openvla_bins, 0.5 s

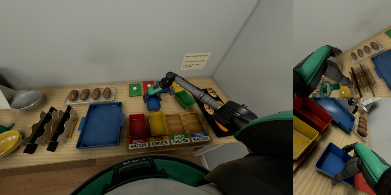R 44 19 705, -1 63 78, -100 4 -4, 96, tips 15 -13 123, 24 104 125, 6 99 125, -10 40 66, -21 39 59. L -483 -131 268, 0 64 77, 21 75 -63, 96, tips 15 12 123, 21 -106 124, 4 -106 125, -13 -107 122, -28 -104 102. Base. Head -12 50. Camera 609, 0 -63 -77

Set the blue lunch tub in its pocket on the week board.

128 128 128 128 128 128 208 128 141 130 128 122 129 128 125 128 128 128 124 128 128 125 128 128 128 128 128 128 255 128 128 128 128 128 128 128 128 128 128 128 128 128 128 128 128 128 128 128 128
